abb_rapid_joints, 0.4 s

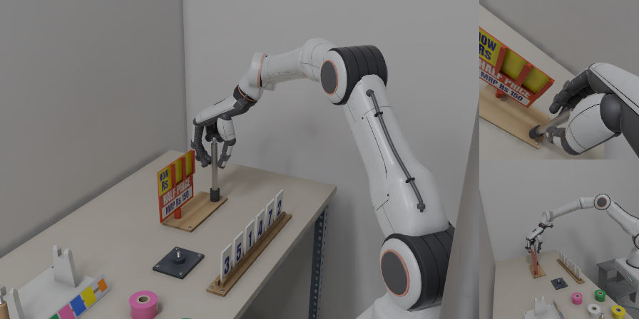R joints 25 41 68 19 56 -76, 779 -222 130, -1 1 -100, 95 31 0, 23, tips 21 45 176, 34 90 178, 9 89 178, -14 57 94, -30 56 84. Torso joints 509. Base. Camera -256 761 771, 63 -66 -41, -72 -69 1
MoveAbsJ [25.4,41.1,68.0,19.2,55.8,-76.1], vmax, fine, tool0;
g_MoveTo 23.0;
Set_thumb [21.3,45.0,176.4];
Set_index [33.7,89.9,178.0];
Set_middle [9.1,88.7,177.7];
Set_ring [-13.9,57.3,93.5];
Set_little [-30.3,55.8,84.3];
Set_torso [509.3];
Set_base [0.0,0.0,0.0];

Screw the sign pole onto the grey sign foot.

MoveAbsJ [25.4,41.4,68.6,20.0,54.8,-76.5], vmax, fine, tool0;
g_MoveTo 23.1;
Set_thumb [21.1,45.4,176.7];
Set_index [34.0,88.0,178.2];
Set_middle [9.1,87.9,178.0];
Set_ring [-14.0,57.4,93.6];
Set_little [-29.9,55.7,84.6];
